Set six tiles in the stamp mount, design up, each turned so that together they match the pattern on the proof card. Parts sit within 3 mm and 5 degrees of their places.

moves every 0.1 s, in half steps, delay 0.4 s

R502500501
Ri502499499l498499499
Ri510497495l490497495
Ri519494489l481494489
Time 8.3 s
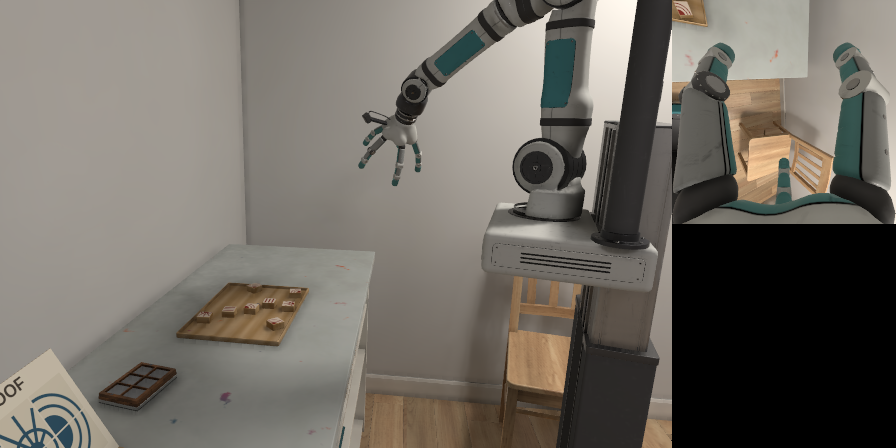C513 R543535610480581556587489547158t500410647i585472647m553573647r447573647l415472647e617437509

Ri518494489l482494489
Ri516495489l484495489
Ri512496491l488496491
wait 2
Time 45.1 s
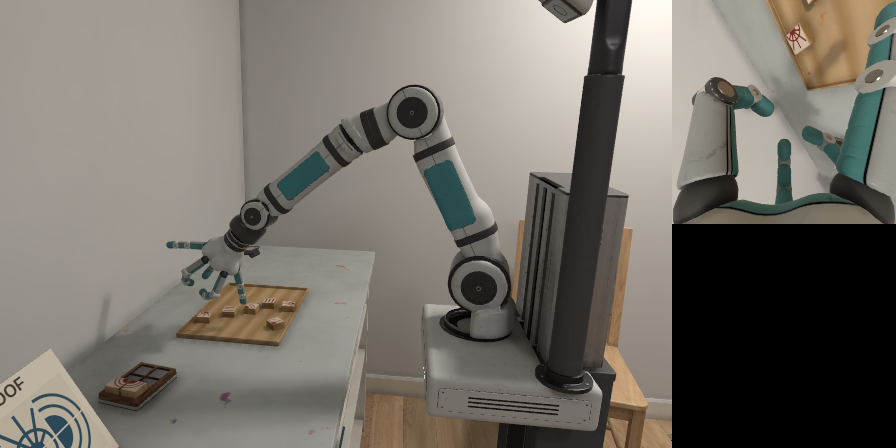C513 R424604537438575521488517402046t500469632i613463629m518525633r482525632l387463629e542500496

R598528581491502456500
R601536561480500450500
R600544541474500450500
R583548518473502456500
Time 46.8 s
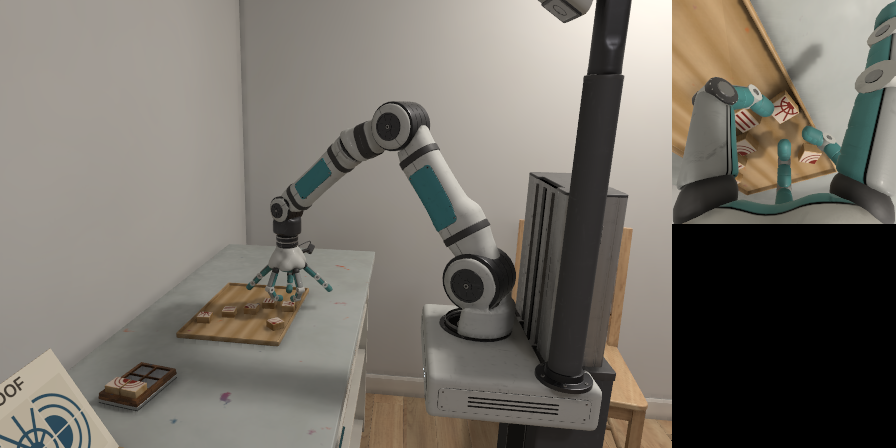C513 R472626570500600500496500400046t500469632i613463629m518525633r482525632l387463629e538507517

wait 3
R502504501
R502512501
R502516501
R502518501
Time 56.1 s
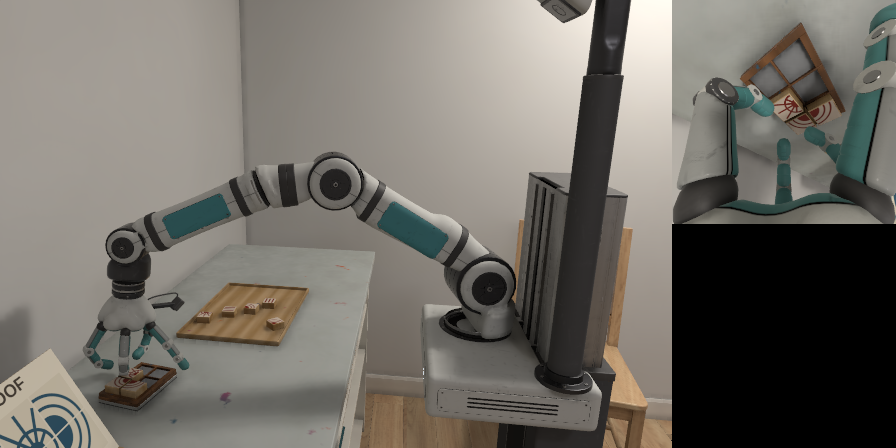C513 R398622474486599496469491405047t500469633i611464631m519527633r482525633l389464631e505529482

R486466608482542542500
R501472620479544528500
R513482626477544517500
R522490627478542509500
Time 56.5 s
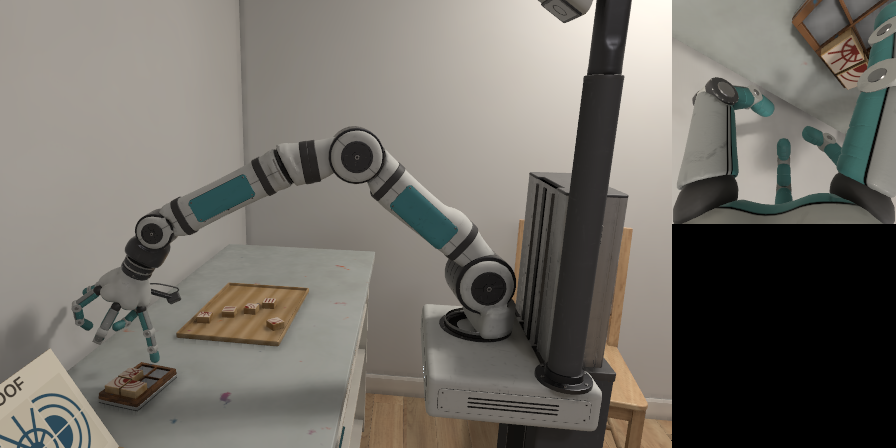C513 R385609484445583499460473412046t500469633i613463629m518525633r482525633l387463629e514518485

R529500626477542504500
R536506624475542497500
R544514618473542486500
R552522607473542475500
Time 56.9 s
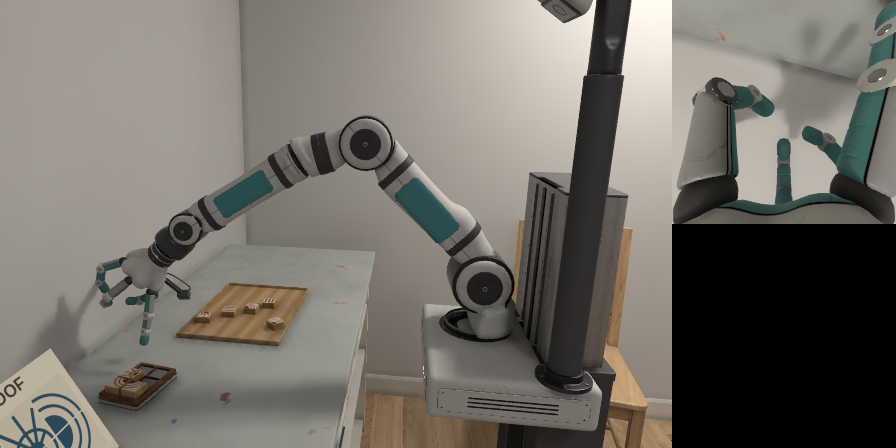C513 R383603509428569509444450435046t500469633i613463629m518525633r482525633l387463629e519514493

R562530587471538462500
R569536568471532451500
R571540545471526445500
R569544525474520444500
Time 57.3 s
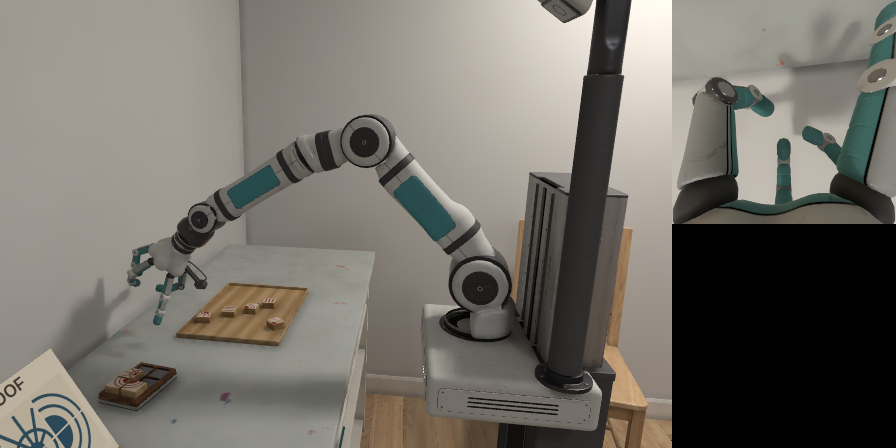C513 R391605537435574518426442467046t500469633i613463629m518525633r482525633l387463629e521514501

R560546509478512449500
R547546500485506460500
R529542496490502475500
R515534495494500487500
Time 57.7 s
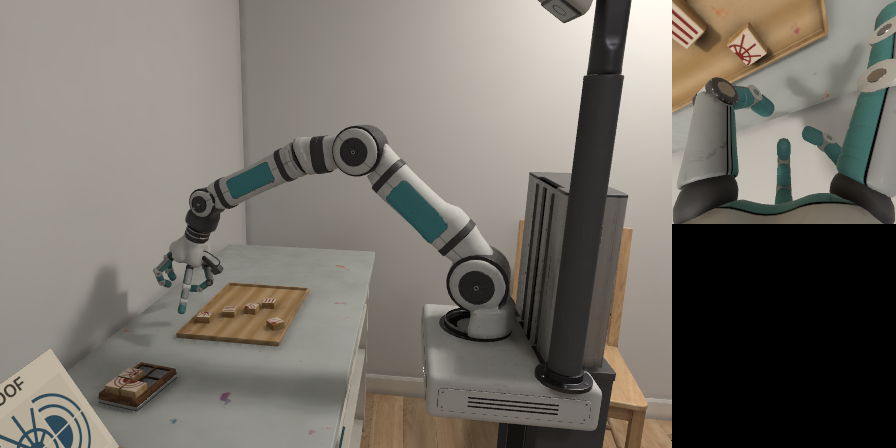C513 R406613552468594512405468499046t500469633i613463629m518525633r482525633l387463629e516521510

R508520496
R503508497
R503502499501500498500
hold
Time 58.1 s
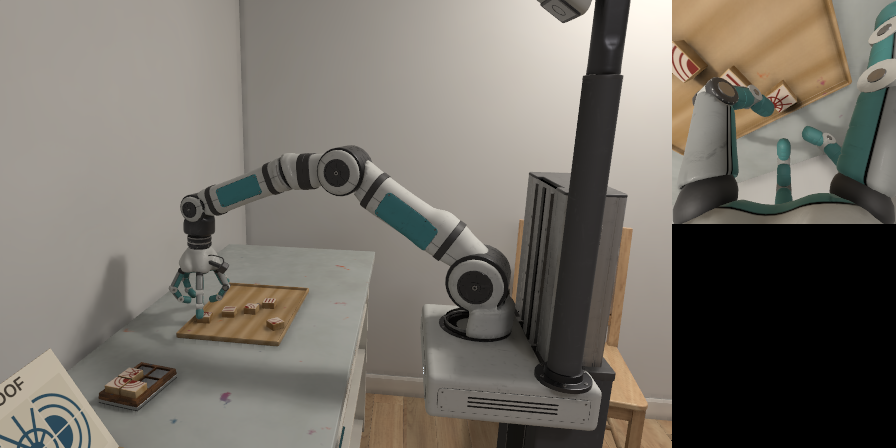C513 R417624553497600501400497508046t500469633i613463629m518525633r482525633l387463629e509531515

hold
hold
hold
hold
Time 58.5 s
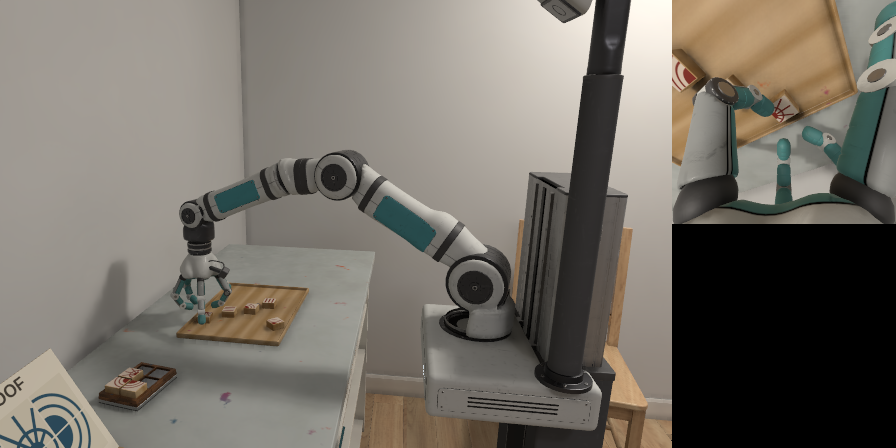C513 R418627553500600500400500507046t500469633i613463629m518525633r482525633l387463629e508533515

R501500498
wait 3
R503504499499498502500
R503510499
R502516501500498500500
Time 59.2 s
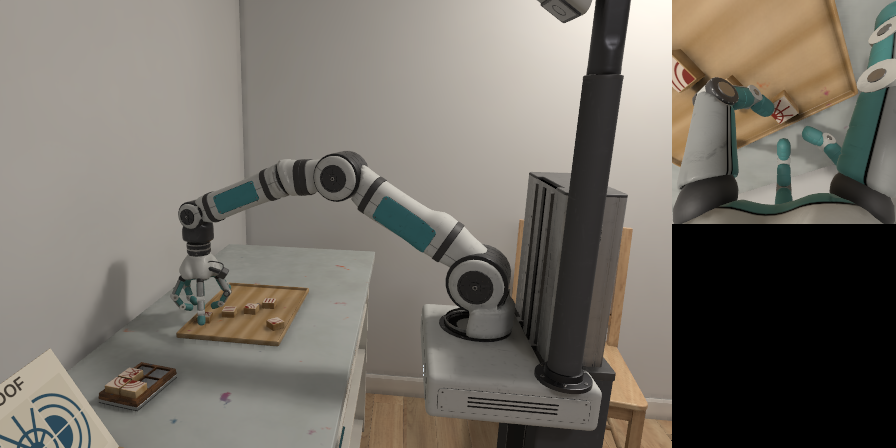C513 R418627552500600500400500507046t500469633i613463629m518525633r482525633l387463629e508534515

R502518501
R503516499
R503512499m499498500r502498500
R502508501t500503500m497496500r504496500
R502504501m497496500r504496500
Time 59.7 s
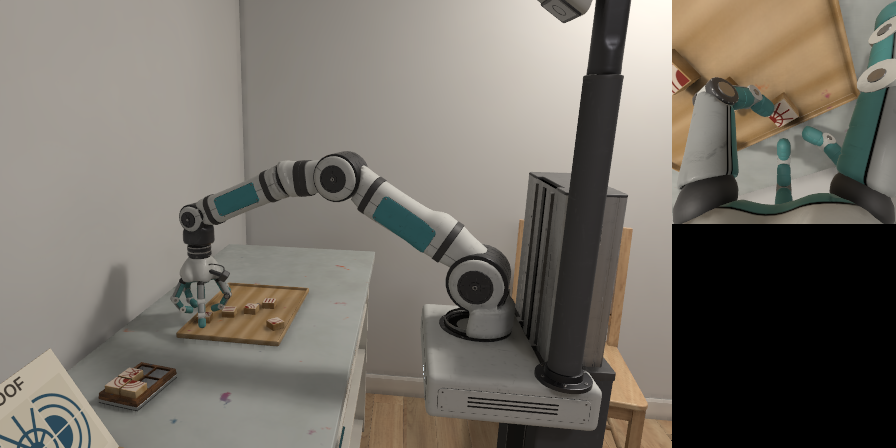C513 R418629552500600500400500506046t500469633i613463629m518525633r482525633l387463629e507534515

Rt500503500m497496500r503495500
Rt500503500m497496500r503495500
Rt500506500m497496500r503495500
Rt500501500m497496500r501499499
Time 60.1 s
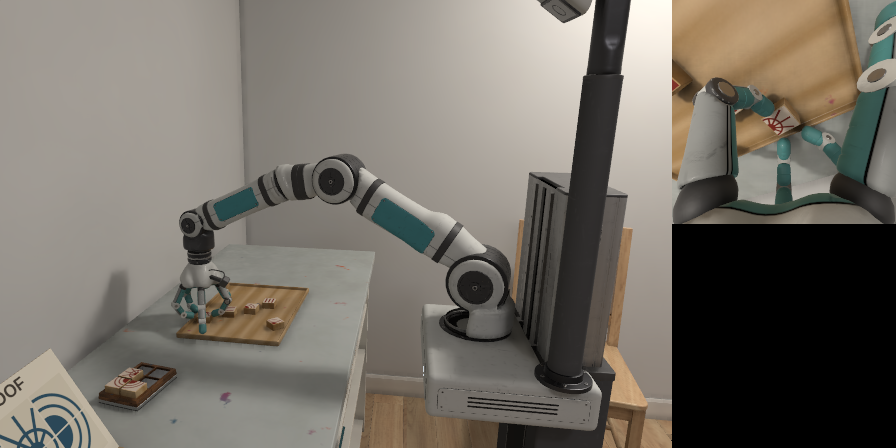C513 R418633552500600500400500506043t500469633i613463629m517524633r483523633l387463629e507535515

R502496501t500501499m500499499r501498498
R502492501t500503497i498501502m499497497r502496496l502501502
R502484501t500505497i494502505m499497497l506502505
R503478499r502496498
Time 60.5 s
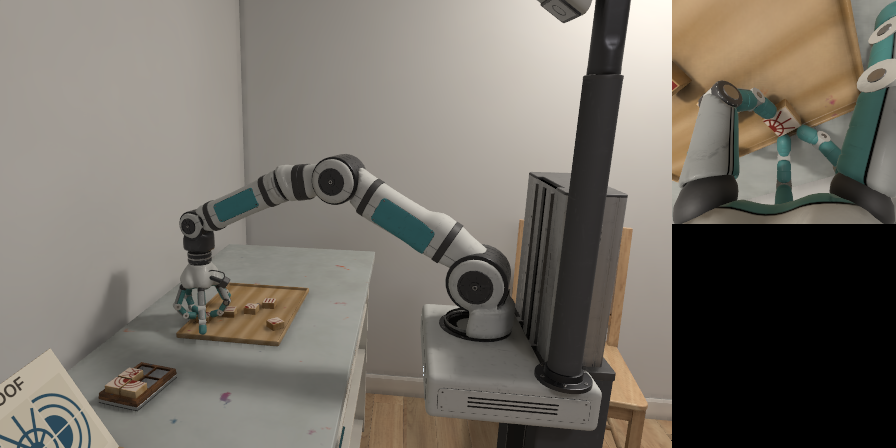C513 R418633552500600500400500506033t500473633i613463629m514519633r486519634l387463629e507535515

R503478499i494502505l506502505
R500482500i494502505r501496499l506502505
R500490500i494502505l506502505
Ri494502504l506502504
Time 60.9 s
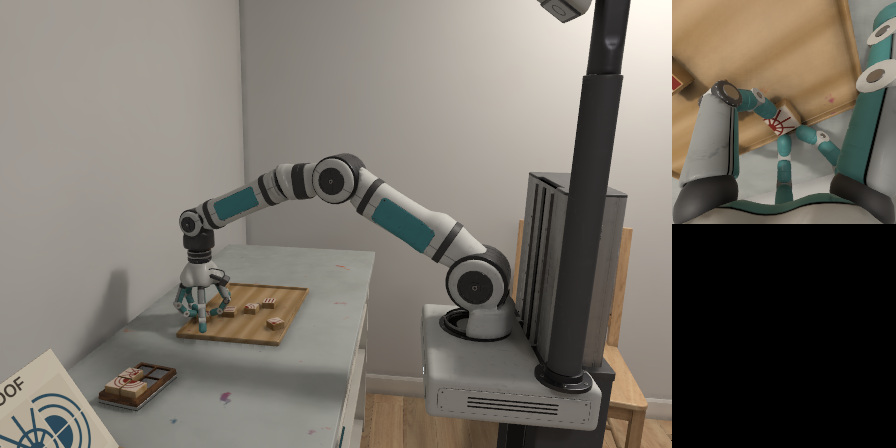C513 R418631552500600500400500506032t500473633i611464631m513519632r487518632l389464631e507535515

Ri494502504r500496498l506502504
Ri494502504m500497499l506502504
R502494501i494502504l506502504
R499482502501500503500
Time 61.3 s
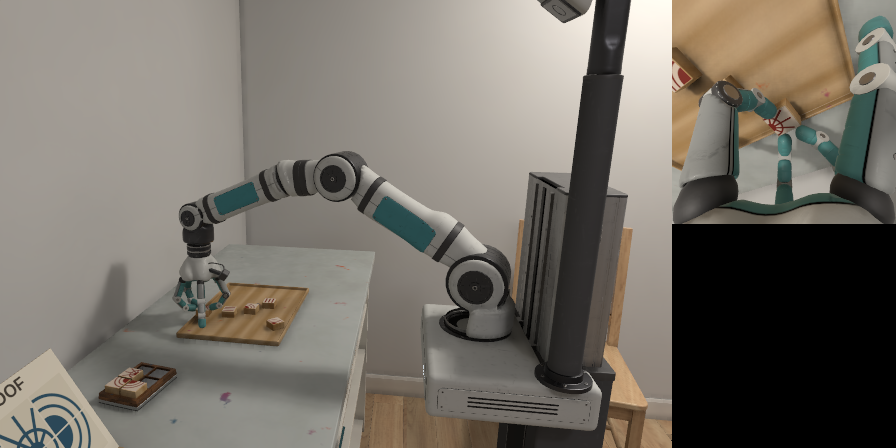C513 R418628552500600500400500506032t500473633i604466637m513519632r488518633l396467637e507534515

R495466502504498508500
R477452504511496523500
R456444505517494540500
R444448495524486551500
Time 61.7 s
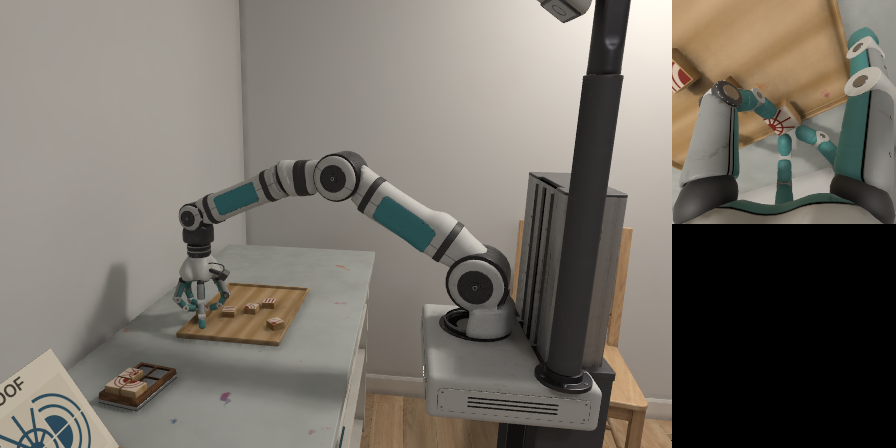C513 R418628552500600500400500506032t500473633i597469641m513519632r488518633l403469641e508534515

R439456480528480557500
R439462456531472556500
R442466436531466550500
R453470414529462536500m501497499r499496499
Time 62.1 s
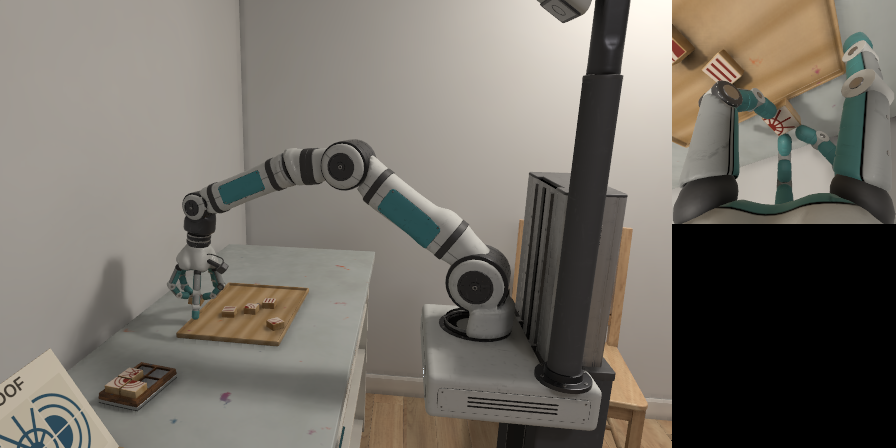C513 R412619553483598507402482502032t500473633i594470643m513519632r488518633l406470643e513526512

R461474396528460523500
R472480385525458513500
R482486381522458504500
R489492379522460499500
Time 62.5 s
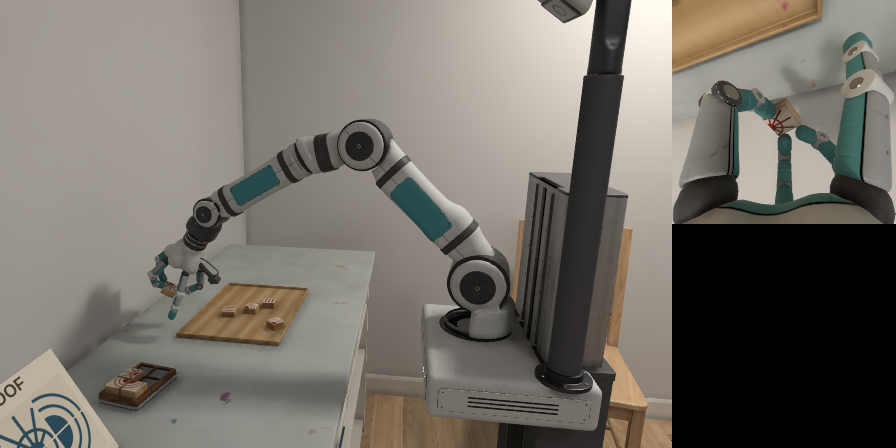C513 R397610545443580519418448476032t500473633i594470643m513519632r488518633l406470643e520515504

R492498378521460495500
R500504379519460488500
R510508380518460481500
R524514387515460469500
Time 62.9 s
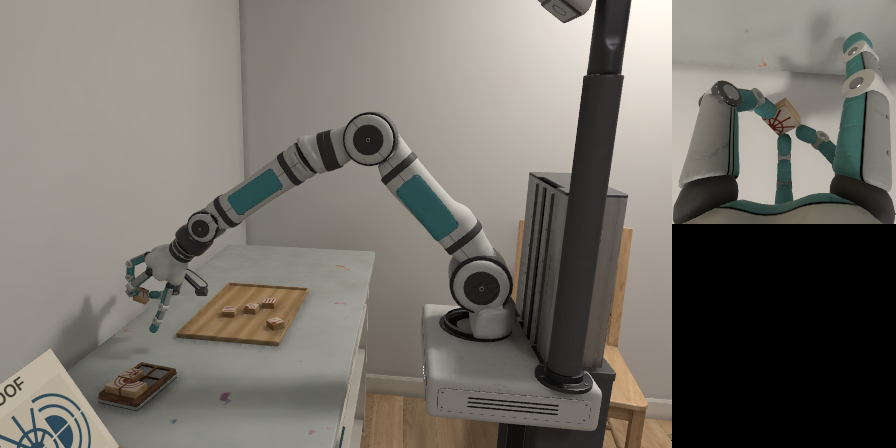C513 R390605520430570513437448442032t500473633i594470643m513519632r487518633l406470643e522512496

R539522399513462460500
R556530418512466451500
R565536439509472446500
R563538461505482453500
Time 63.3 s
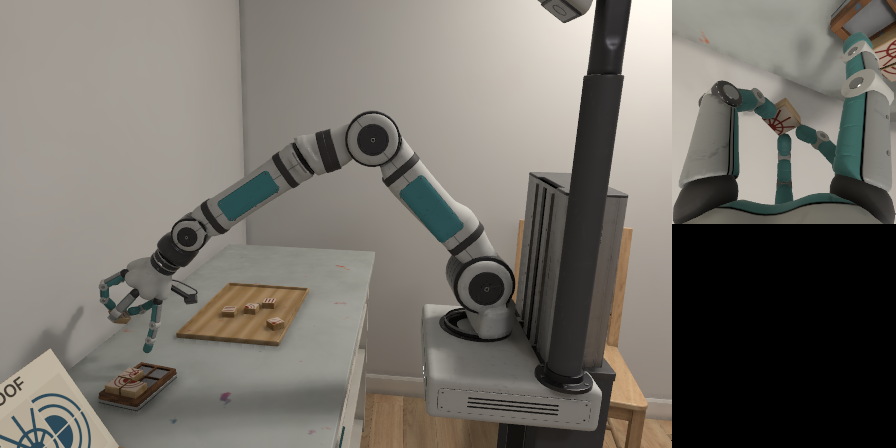C513 R389606493434575503455464419032t500473633i594470643m513519632r487518633l406470643e521512488

R554540479501492462500
R536536494501498475500
R521532501500498487500
R509520503
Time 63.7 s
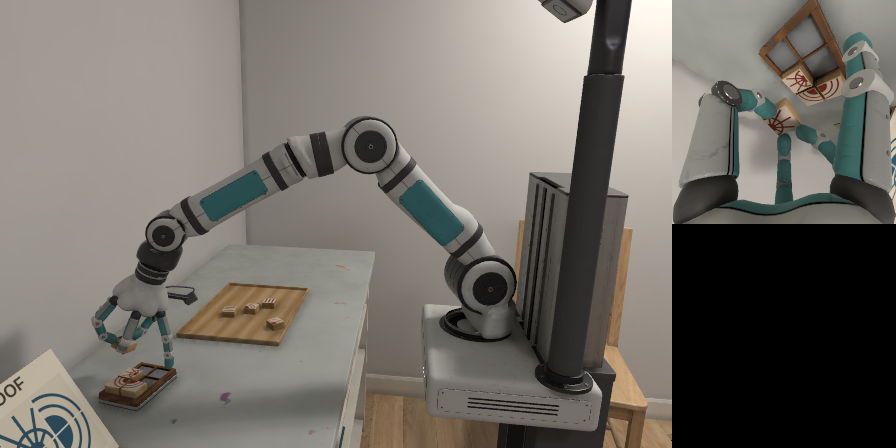C513 R401614473463593498469486406032t500473633i594470643m513519632r487518634l406470643e518515482

R505508504
hold
hold
hold
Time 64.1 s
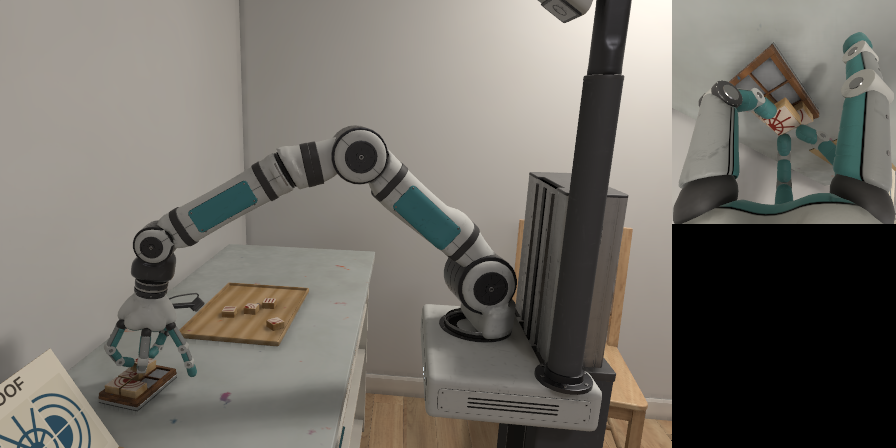C513 R410622470482598498471493405032t500473633i594470643m513519632r487518634l406470643e514519480

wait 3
Rt500506496m501497499
hold
hold
R501504503498500499500
R501510503496500499500
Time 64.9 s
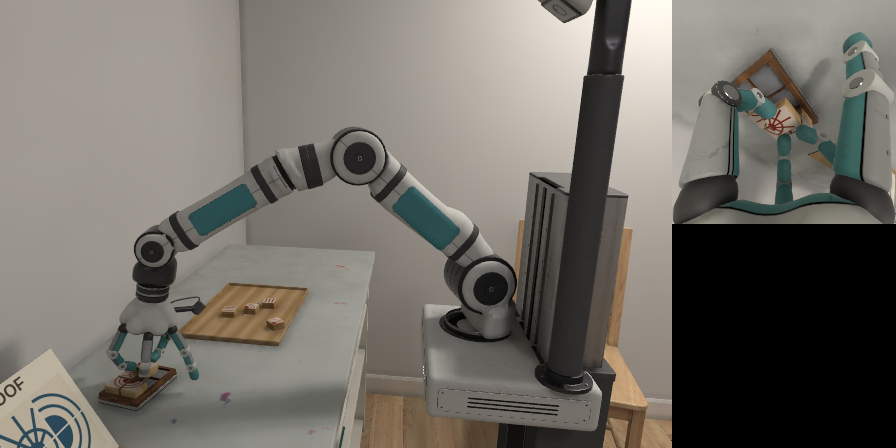C513 R410624471483598498471493405032t500473633i594470643m513519632r487518634l406470643e513519480

R503512503496500499500
R503512503
R502512501
R502510501
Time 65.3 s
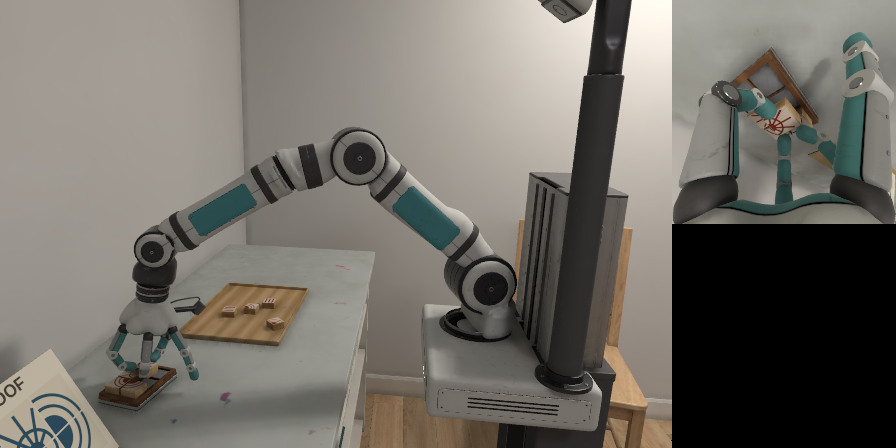C513 R410624471483599497471492405032t500473633i594470643m513519633r487518634l406470643e513519480

R502504501
R504500501
R505498504
R505498504501500498500t500504497m501498499
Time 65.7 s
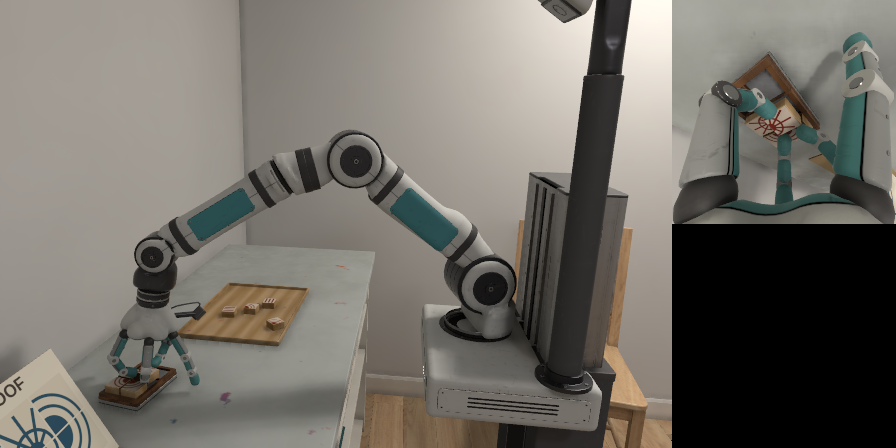C513 R410627471484599496471491405032t500473633i594470643m513519633r487518634l406470643e512521481

R503500503500500494500t500501499m500499500r500499500
R501502503498500489500t500499500m500500499r500501500
R499504502499500487500m501500500
R499504502500500489500t500498501m501501500r499501500
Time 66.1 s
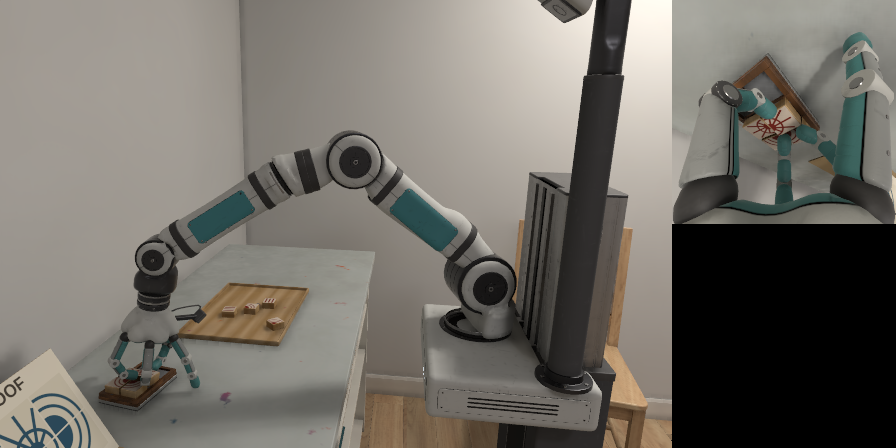C513 R410628471484599496471491405032t500473633i594470643m513519633r487518634l406470643e512521481

Rt500498500i501500499m502502500r499502500l499500499
Rt500496500m503504500r497504500
Rt500495500i508497495m505506500r494508499l492497495
Rt500497500i512496492m503505500r493507499l488496492
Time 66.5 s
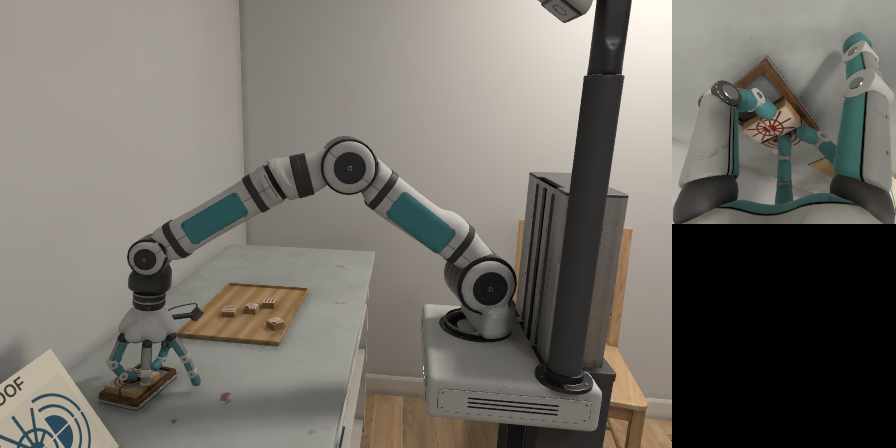C513 R410629471491599495471493405034t500473633i594470643m514520633r487519634l406470643e509524481

Rt500500499i514495490m502503500r496504499l486495490
Ri511496492r499500500l489496492
R499488502t500501500i507498494r501499500l493498494
R497472501499500502500i504499497m501500501l496499497
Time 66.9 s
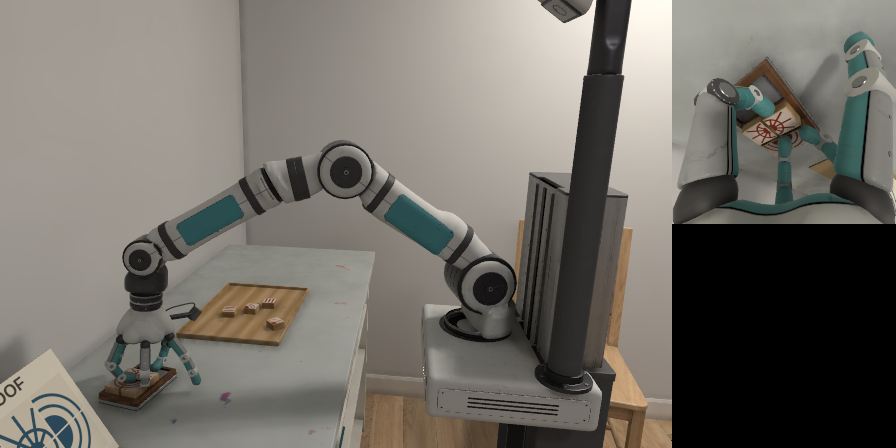C513 R410629471493600495470493405042t500469633i596469642m516523632r484523633l404469642e508525481

R486452503499502515500i503499497r501499500l498499498
R466434507502504535500m500499500l497499497
R456430520502506552500i502499498
R461438537501510562500m499500500
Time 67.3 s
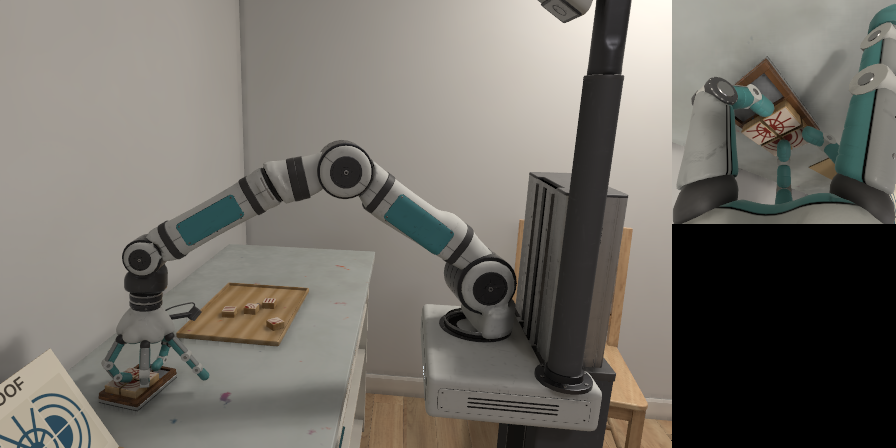C513 R410629471493600495470493405047t500468632i611464631m518525632r481526633l389464631e508525481

R479448563499514561500
R503454584500516553500
R527462600498518540500
R549472610498520523500
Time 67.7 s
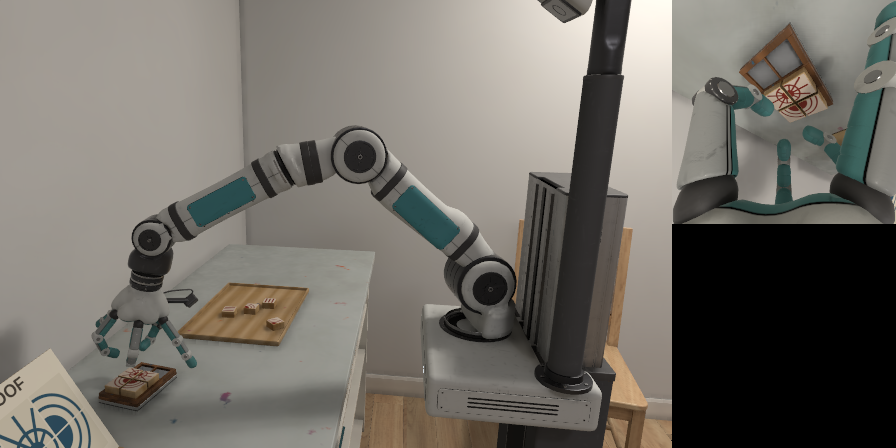C513 R402616473470595496470487405046t500469633i613463629m519525633r482525633l388464630e515517482

R563482613500522511500
R570488611499522502500
R575496610500522496500
R579504610499522491500
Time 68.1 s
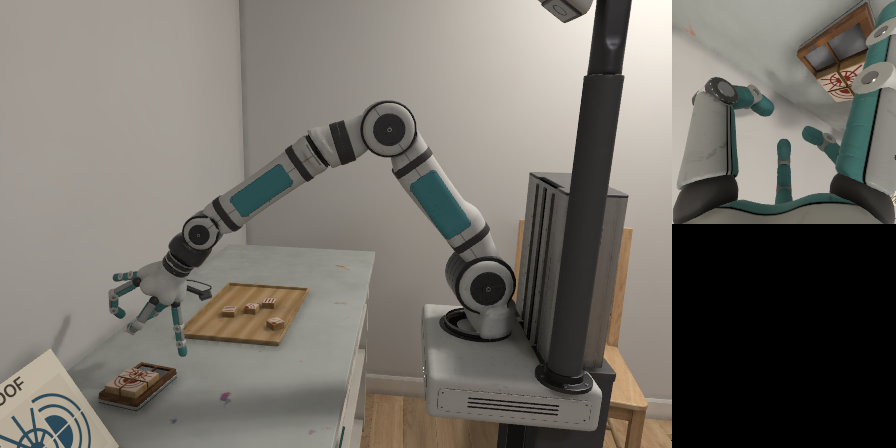C513 R401606490436577501467474409046t500469633i613463629m518525633r482525632l387463629e529506487

R585510606497522484500
R592516598494522476500
R598524587490522469500
R601530573487520459500
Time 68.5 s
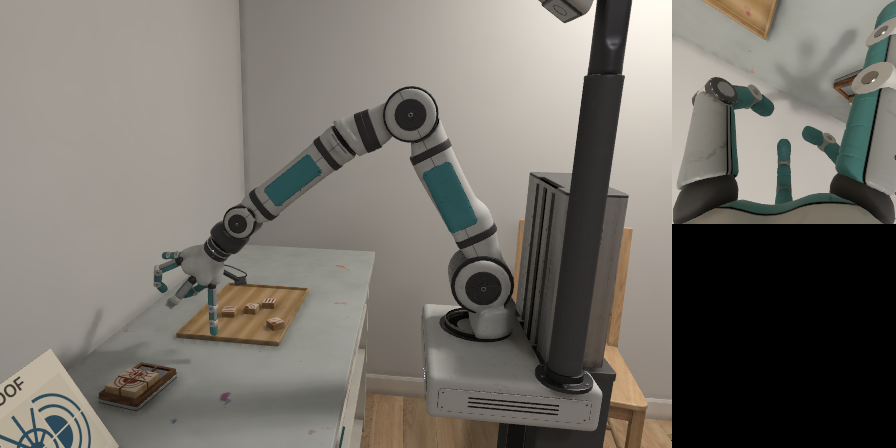C513 R416603514434574512453472416046t500469633i613463629m518525633r482525632l387463629e540500492

R604536553482518451500
R605542534478516445500
R592546517478512449500
R571548505481506459500
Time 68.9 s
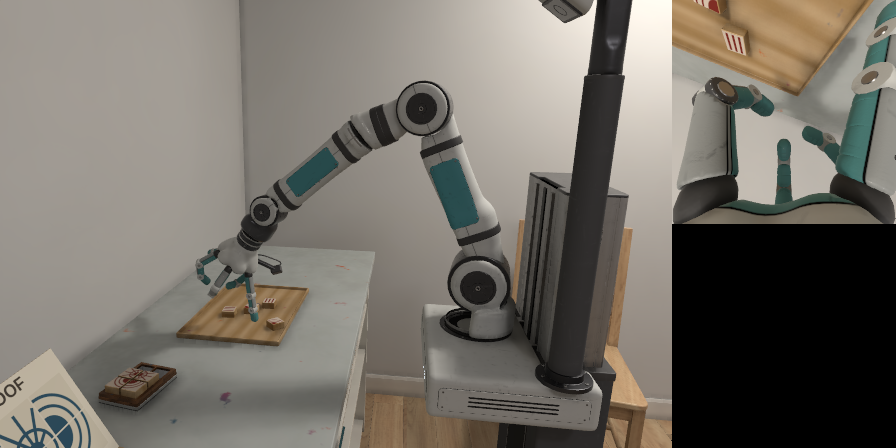C513 R436607536449584517436477426046t500469633i613463629m518525633r482525632l387463629e547498496

R548546496485504471500
R526540493492502482500
R512528496497500490500
R504514500
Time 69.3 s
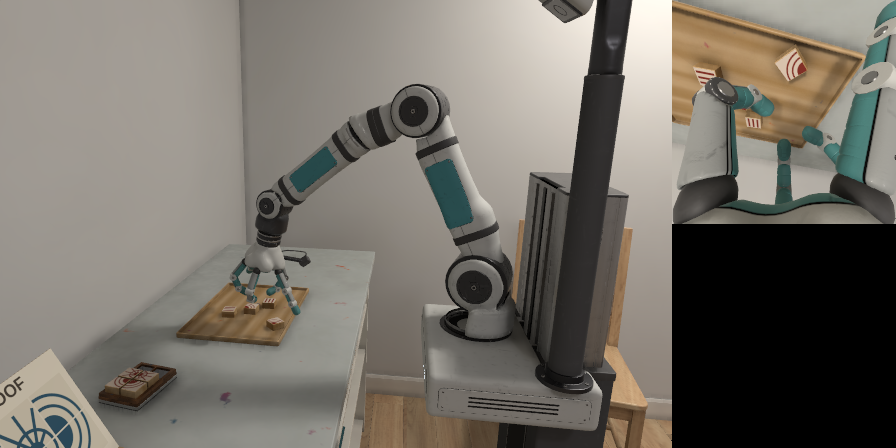C513 R458617544484599507423492437046t500469633i613463629m518525633r482525632l387463629e545499502

R503504499
R503500499
hold
hold
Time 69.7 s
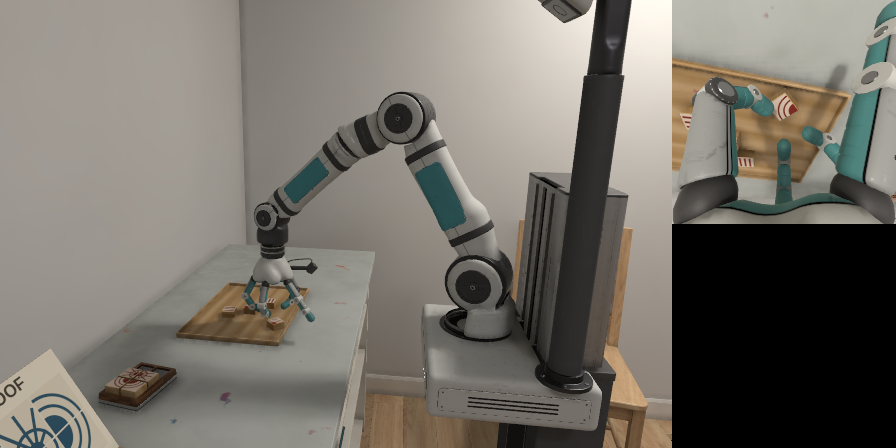C513 R465626543499600500421500438046t500469633i613463629m518525633r482525632l387463629e539503505

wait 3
R501500498
hold
hold
R502498501
hold
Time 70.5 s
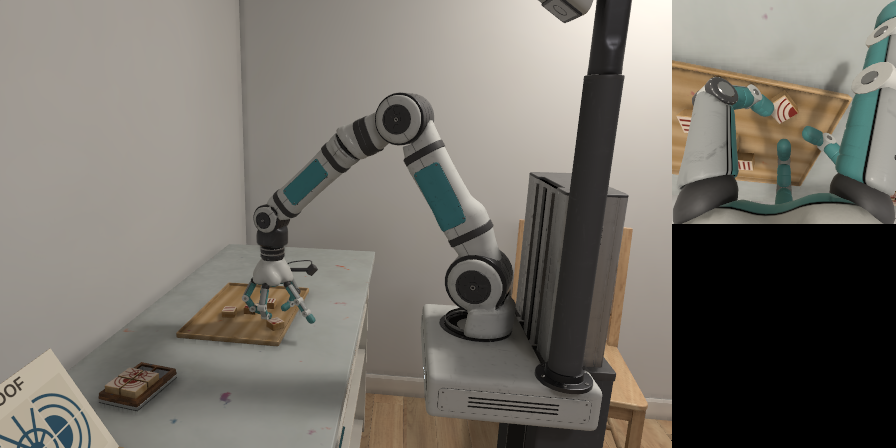C513 R466626543500600500421500438046t500469633i613463629m518525633r482525632l387463629e539503505

R502504501
R502512501500502500500
R504518501
R504518501
R502514501
R502512501m499498500r501499500
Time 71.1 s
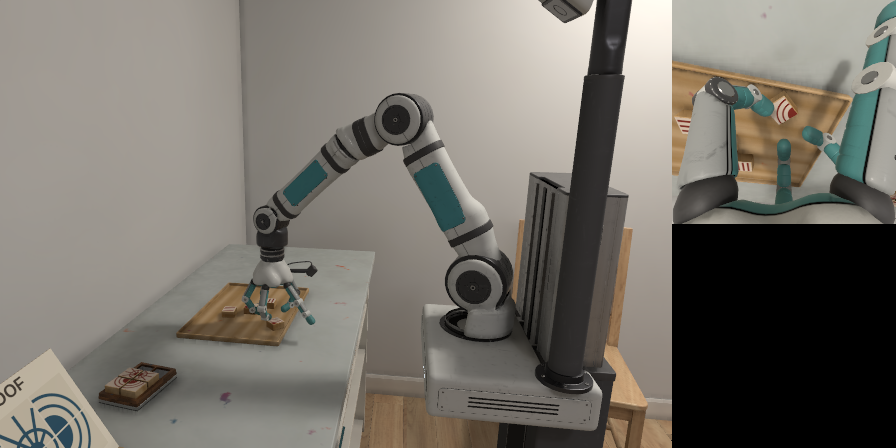C513 R466628542500600500421500438046t500469633i613463629m518525633r482525632l387463629e538503505

R502508501t500504500m497495500r503496500
R502504501
Rm497496500r503496500
Rt500503500m497496500r503496500
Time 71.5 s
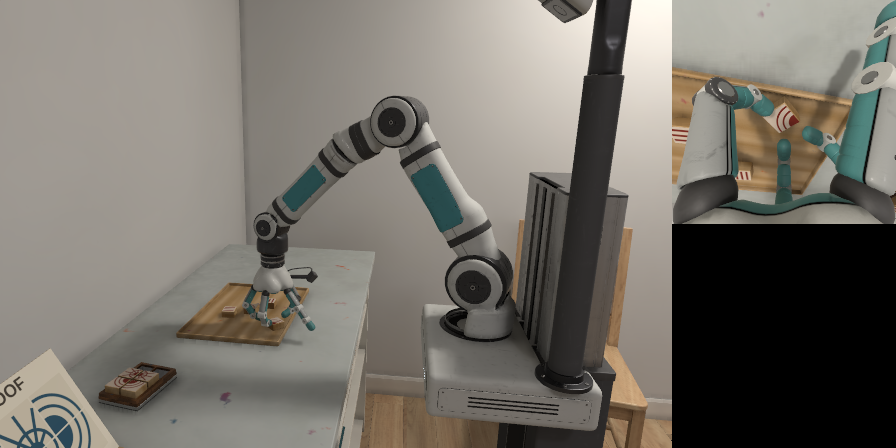C513 R466631543500600500421500439046t500469633i613463629m518525633r482525632l387463629e536504507

Rt500505500m497496500r503496500
Rt500506500m497496500r503496500
R502496501t500501499m499499499r500499499
R502492501t500503497i498501502m498497497r501497497l503501503
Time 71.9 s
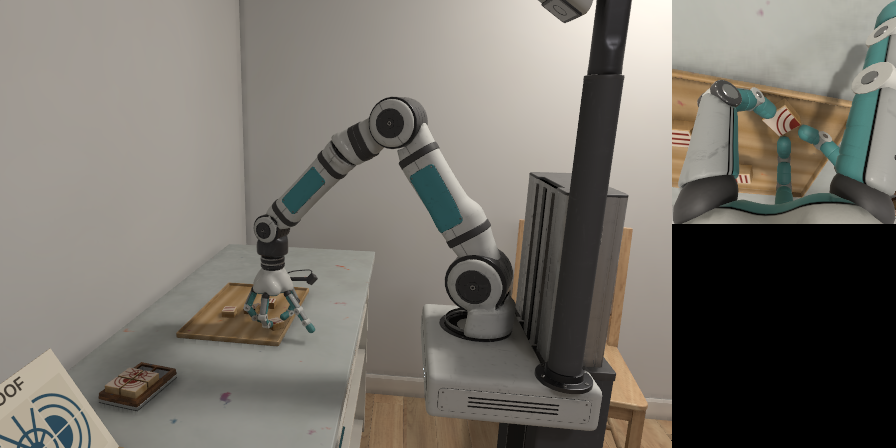C513 R466633543500600500421500439036t500472633i613463629m515521633r485521633l387463629e536505507

R500486500t500504496i494502505m498496496r501497497l506502505
R501480498t500505497i493502506m498495497r502496498l506502505
R503480499i494502505m499496498l506502505
R502482501i494502505l506502505
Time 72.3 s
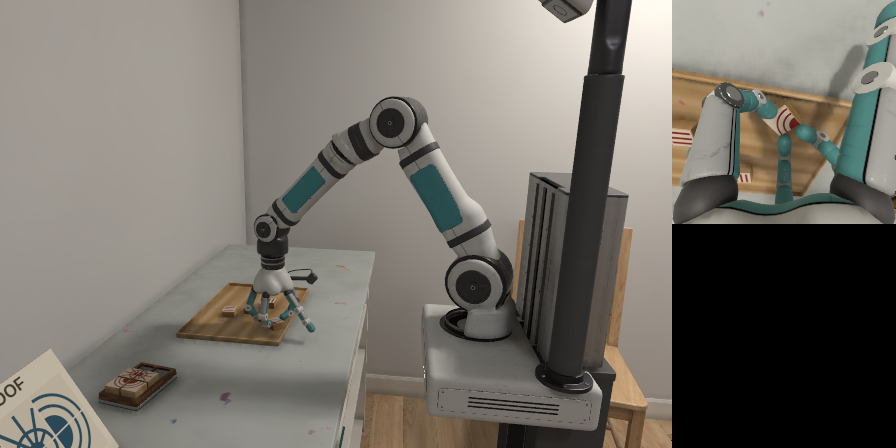C513 R466632543500600500421500439033t500474634i613463629m513519634r486519633l387463629e536505507

Ri494502505l506502505
Ri494502504l506502504
R502498501
Rm500495498r501496498l503501502
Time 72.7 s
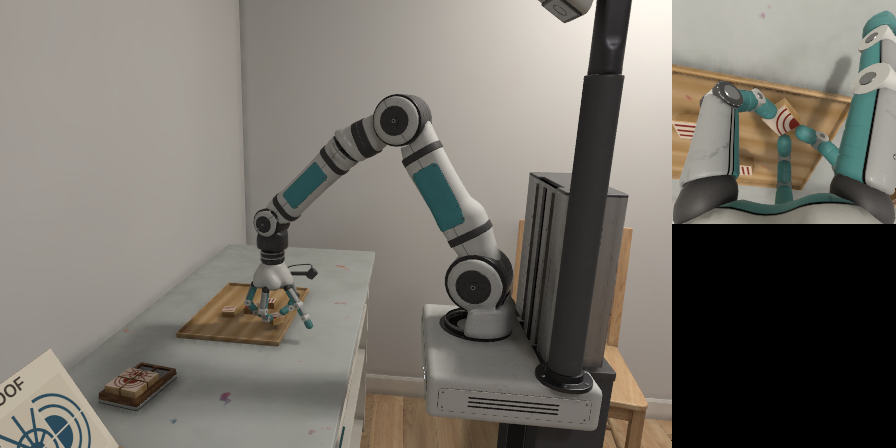C513 R466628543500600500421500439032t500474633i606465635m512519633r487519633l394466635e538504506

R502494501i496501502l504501503
R499482502499500502500i495502503l505501503
R490464503502500507500i495502503l502501501
R465448508513498524500
R434440512521496542500r500496498l501500500
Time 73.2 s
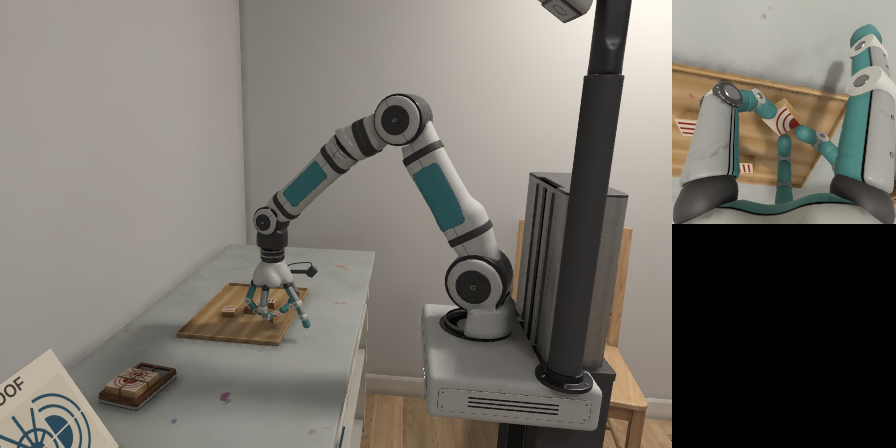C513 R466628543500600500421500439032t500473634i599468640m512519633r487519633l401468640e538503506

R409444499526492552500
R394454482527488555500t500506496m501496498l503501501
R389462461522484551500
R389468442518480545500
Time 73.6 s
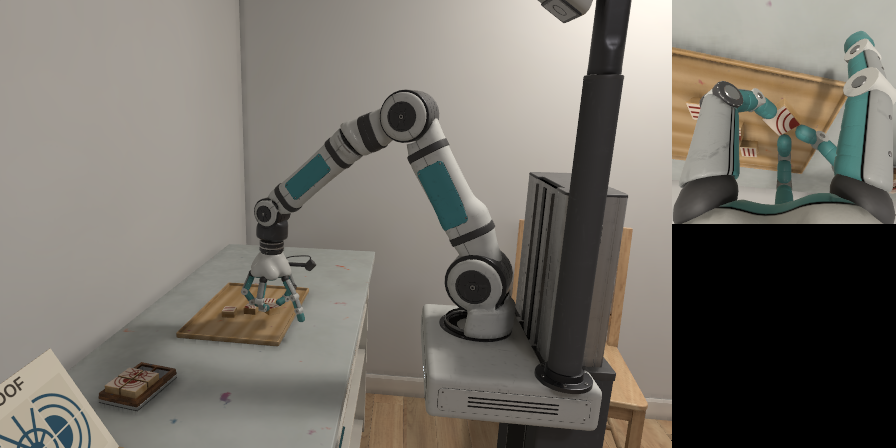C513 R461621544491600504421496438032t500473634i594469643m513519633r487519633l404469642e542501503

R395474425513476535500
R400480412511474523500
R405486404510472514500
R409492399507472509500
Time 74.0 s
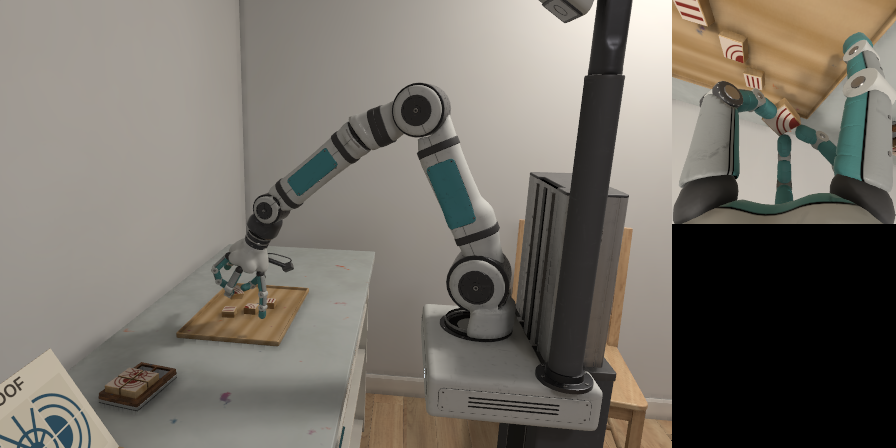C513 R438610541454587519432479430032t500473634i594470643m513519633r487519633l407470643e545499498

R415498396507472505500
R420506392506472496500
R437516394501476481500
R458524399497480467500
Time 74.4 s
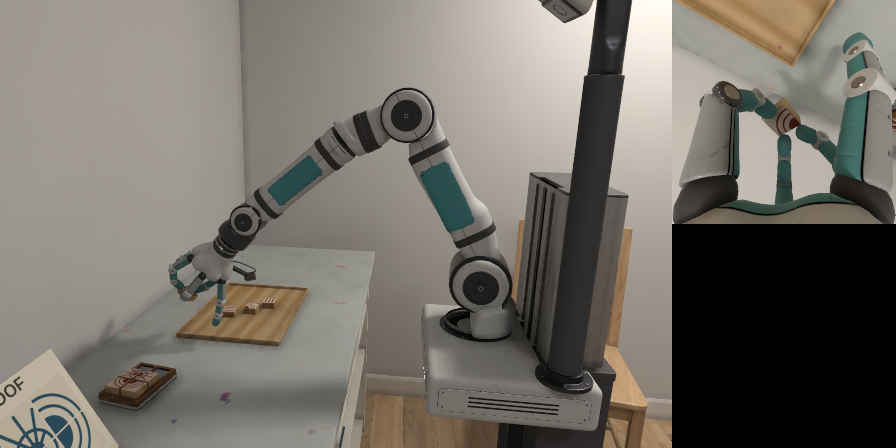C513 R415605522436575515451475416032t500473634i594470643m513519633r487519633l407470643e538501495

R488532417496484452500
R517536436495486443500
R534540459492490446500m501496499r499496499
R539542480492494457500
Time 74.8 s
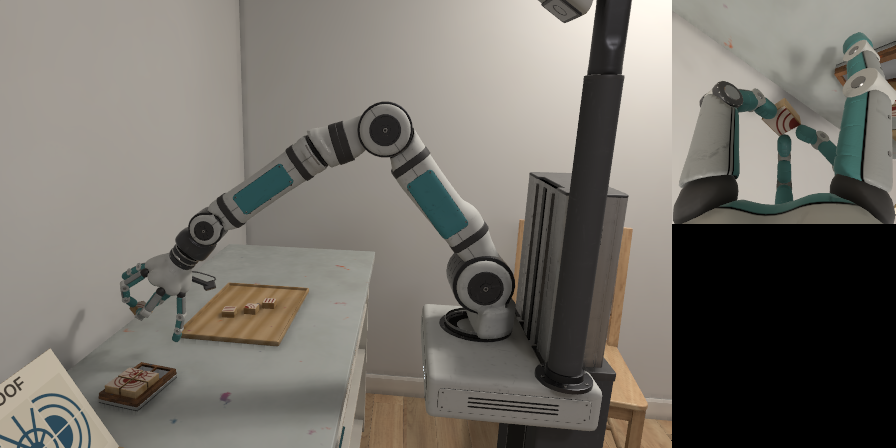C513 R397607499438578505467480408032t500473634i594470643m513519633r487519633l407470643e525508489

R532540493495498473500
R522532499499500487500
R510520502498500493500
R504510501
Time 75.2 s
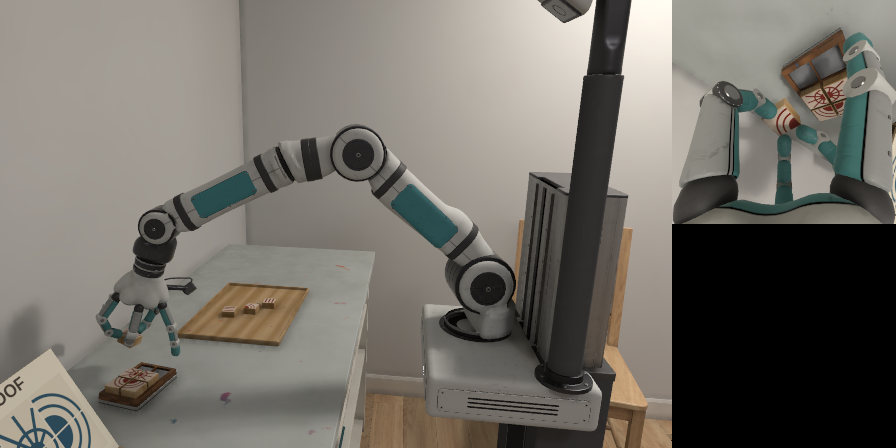C513 R399615484472596498471489405032t500473634i594470643m513519633r487519633l407470643e513519486

hold
hold
hold
R503498503
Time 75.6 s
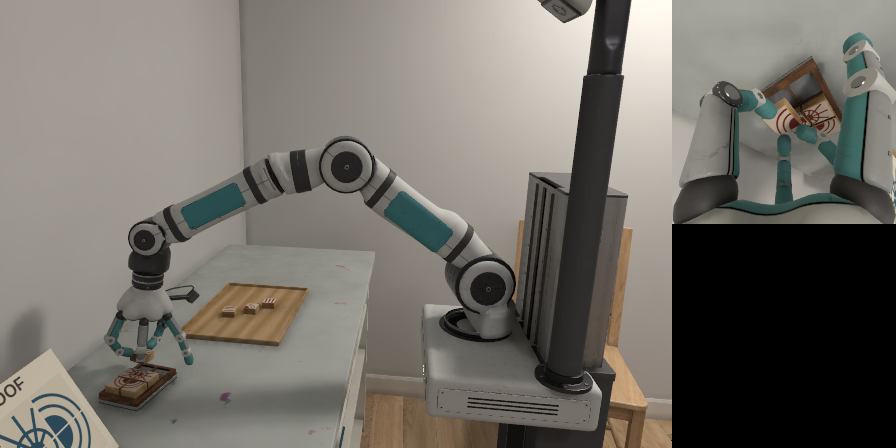C513 R404623482486599495470491405033t500474633i594470643m514519633r486519633l407470643e509524486

hold
R501502503497498501500
R501508503497496503500
R503512503497498501500
R501512503
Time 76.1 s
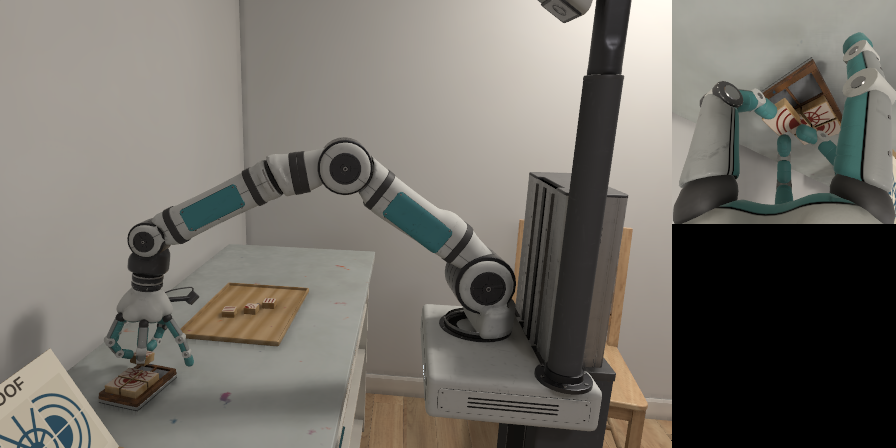C513 R404624482486599495470491405033t500474633i594470643m514519633r486519633l407470643e508524486

R501510503
R502508501
R504504501
R504502501
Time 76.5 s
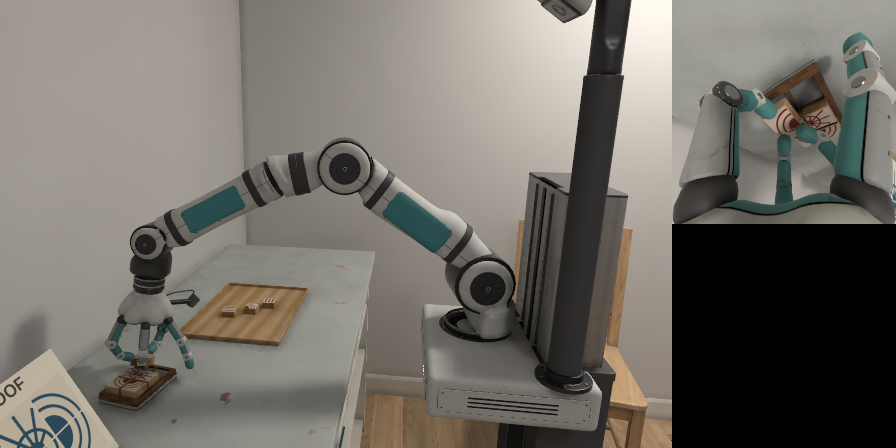C513 R404626483486599493472489405033t500474633i594470643m514519633r486519633l407470643e508525486

R503500503
R505500504t500505497m500497499r499497499
R503500503500500496500t500502499m500499500r500499500
R501502503500500489500t500499500m501500500r500501500
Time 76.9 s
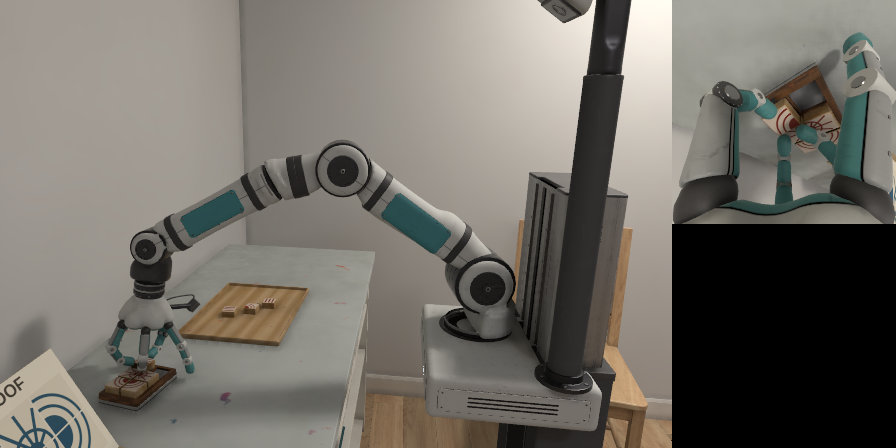C513 R404628483486599493472489405033t500474633i594470643m514519633r486519633l407470643e507526486

R499504502501500485500m501500500
R499502502500500487500t500498500m501501499r499501499
R499500502500500494500t500498500m501501500r499501500
Rt500496500m502503500r498503500
